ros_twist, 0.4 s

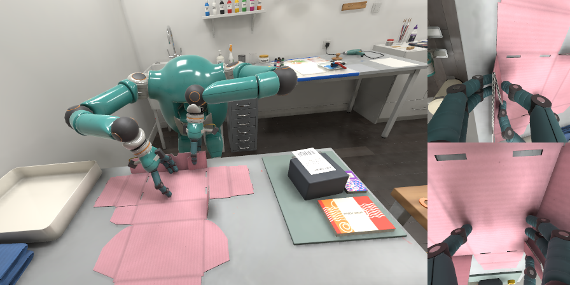R 555 -60 821, -3 34 -94, -100 0 4, 92, tips 0 -55 146, 12 54 146, -12 54 146. L 481 26 843, 25 -14 -96, 97 -1 26, 10, tips 0 12 144, 12 -15 146, -12 -15 146. Base. Camera 1044 119 1293, -83 -2 -56, 4 99 -9

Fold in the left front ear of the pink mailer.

right_twist: {linear: {x: 0.000, y: 0.000, z: 0.000}, angular: {x: 0.00, y: 0.00, z: 0.00}}
right_gripper: {position: 0.094}
right_thumb: {thumb_x: 0.000, thumb_y: 0.000, thumb_z: 0.000}
right_index: {index_x: 0.000, index_y: 0.000, index_z: 0.000}
right_middle: {middle_x: 0.000, middle_y: 0.000, middle_z: 0.000}
left_twist: {linear: {x: 0.015, y: -0.001, z: 0.119}, angular: {x: -0.02, y: 0.10, z: 0.00}}
left_gripper: {position: 0.011}
left_thumb: {thumb_x: 0.000, thumb_y: 0.005, thumb_z: -0.001}
left_index: {index_x: 0.000, index_y: -0.007, index_z: 0.000}
left_middle: {middle_x: 0.000, middle_y: -0.005, middle_z: -0.001}
cmd_vel: {linear: {x: 0.000, y: 0.000}, angular: {z: 0.000}}
